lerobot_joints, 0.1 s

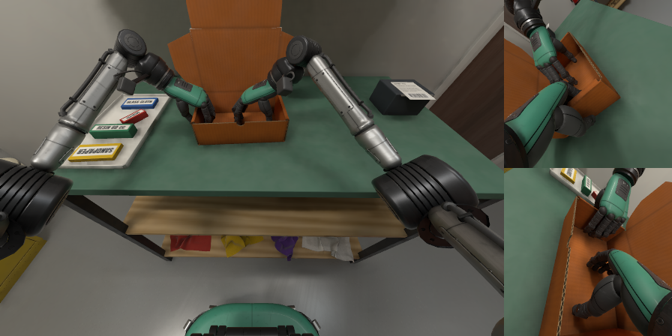R joints 80 13 -41 71 67 -83 -34, 646 -4 837, 3 0 -100, 30 96 1, 79, tips 14 0 124, 21 94 125, 4 95 125, -12 95 122, -27 95 107. L joints 81 30 -39 68 86 -92 -63, 640 156 837, 7 -1 -100, -1 100 -1, 3, tips 16 -41 123, 22 -59 124, 4 -59 124, -12 -58 119, -28 -58 109. Torso joints 121. Base. Head 0 33. Camera 216 0 1146, 64 0 -77, 0 -100 0
{"right_j1.pos": 80.2, "right_j2.pos": 13.1, "right_j3.pos": -40.9, "right_j4.pos": 70.6, "right_j5.pos": 67.4, "right_j6.pos": -83.4, "right_j7.pos": -34.4, "right_grip.pos": 83, "right_thumb_x.pos": 14.5, "right_thumb_y.pos": -0.1, "right_thumb_z.pos": 124.3, "right_index_x.pos": 20.9, "right_index_y.pos": 93.9, "right_index_z.pos": 125.1, "right_middle_x.pos": 4.2, "right_middle_y.pos": 94.5, "right_middle_z.pos": 124.9, "right_ring_x.pos": -12.3, "right_ring_y.pos": 95.3, "right_ring_z.pos": 121.6, "right_little_x.pos": -27.5, "right_little_y.pos": 94.8, "right_little_z.pos": 107.1, "left_j1.pos": 81.0, "left_j2.pos": 29.6, "left_j3.pos": -39.2, "left_j4.pos": 68.1, "left_j5.pos": 85.7, "left_j6.pos": -92.4, "left_j7.pos": -62.6, "left_grip.pos": 3, "left_thumb_x.pos": 15.8, "left_thumb_y.pos": -40.5, "left_thumb_z.pos": 122.7, "left_index_x.pos": 21.7, "left_index_y.pos": -58.9, "left_index_z.pos": 124.0, "left_middle_x.pos": 4.4, "left_middle_y.pos": -58.7, "left_middle_z.pos": 124.3, "left_ring_x.pos": -12.3, "left_ring_y.pos": -58.4, "left_ring_z.pos": 119.1, "left_little_x.pos": -28.1, "left_little_y.pos": -57.9, "left_little_z.pos": 108.5, "t1.pos": 121.2, "forward.pos": 0.0, "left.pos": 0.0, "turn_left.pos": 0.0, "pan.pos": 0.0, "tilt.pos": 32.9}

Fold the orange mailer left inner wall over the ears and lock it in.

{"right_j1.pos": 79.2, "right_j2.pos": 13.3, "right_j3.pos": -40.7, "right_j4.pos": 70.9, "right_j5.pos": 67.4, "right_j6.pos": -82.5, "right_j7.pos": -34.7, "right_grip.pos": 83, "right_thumb_x.pos": 19.4, "right_thumb_y.pos": -0.2, "right_thumb_z.pos": 124.6, "right_index_x.pos": 20.4, "right_index_y.pos": 93.1, "right_index_z.pos": 125.3, "right_middle_x.pos": 4.2, "right_middle_y.pos": 94.7, "right_middle_z.pos": 124.9, "right_ring_x.pos": -12.3, "right_ring_y.pos": 95.3, "right_ring_z.pos": 121.6, "right_little_x.pos": -27.8, "right_little_y.pos": 96.0, "right_little_z.pos": 107.0, "left_j1.pos": 80.8, "left_j2.pos": 29.6, "left_j3.pos": -39.3, "left_j4.pos": 68.0, "left_j5.pos": 85.4, "left_j6.pos": -92.2, "left_j7.pos": -62.8, "left_grip.pos": 0, "left_thumb_x.pos": 14.8, "left_thumb_y.pos": -69.5, "left_thumb_z.pos": 107.7, "left_index_x.pos": 20.6, "left_index_y.pos": -44.1, "left_index_z.pos": 118.8, "left_middle_x.pos": 4.5, "left_middle_y.pos": -50.0, "left_middle_z.pos": 120.1, "left_ring_x.pos": -11.6, "left_ring_y.pos": -53.6, "left_ring_z.pos": 116.9, "left_little_x.pos": -27.1, "left_little_y.pos": -55.9, "left_little_z.pos": 108.5, "t1.pos": 121.4, "forward.pos": -0.1, "left.pos": 0.1, "turn_left.pos": 0.0, "pan.pos": 0.0, "tilt.pos": 32.9}
